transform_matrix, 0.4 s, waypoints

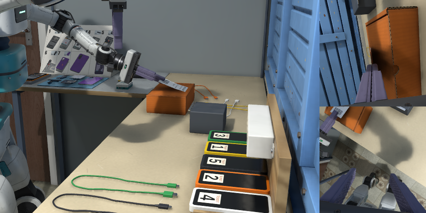R 440 -113 309, 0 35 -94, 0 -94 -35, 80. L 629 193 105, 87 -36 -34, -32 13 -94, 0. Base. Camera 376 -1318 441, 15 95 -28, 99 -16 0
right matrix: 1.000 -0.005 0.004 0.440 -0.006 -0.939 0.345 -0.113 0.002 -0.345 -0.939 0.309; gripper: 0.080
left matrix: -0.379 -0.316 0.870 0.629 -0.925 0.130 -0.356 0.193 0.000 -0.940 -0.342 0.105; gripper: 0.000
base: 0.000 0.000 0.000

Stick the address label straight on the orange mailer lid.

left matrix: -0.379 -0.315 0.870 0.625 -0.925 0.130 -0.357 0.194 -0.001 -0.940 -0.341 0.095; gripper: 0.013
